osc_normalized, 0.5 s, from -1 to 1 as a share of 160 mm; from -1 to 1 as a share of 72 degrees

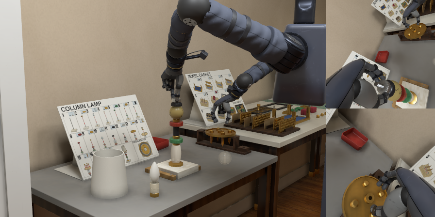R 448 -296 133, 0 0 -100, 99 -16 0, 44, tips 15 17 125, 24 76 126, 6 76 125, -10 41 66, -21 39 59. L 485 121 299, -1 0 -100, -58 82 1, 25, tips 14 -26 124, 23 -67 125, 6 -66 125, -10 -43 56, -22 -41 51. Base. Camera -208 1562 560, 45 -87 -19, -89 -46 0

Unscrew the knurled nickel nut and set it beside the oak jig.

[0.000, 0.000, 0.000, 0.000, 0.000, 0.000, 0.08, 0.000, 0.000, 0.000, 0.000, 0.000, 0.000, 0.000, 0.000, 0.000, 0.000, 0.000, 0.000, 0.000, 0.000, 0.000, 0.006, -0.002, 0.006, -0.002, -0.004, 0.500, 0.79, 0.000, 0.000, 0.000, 0.000, 0.000, 0.000, 0.000, 0.000, 0.000, 0.000, 0.000, 0.000, 0.000, 0.000, 0.000, 0.000, 0.000, 0.000]
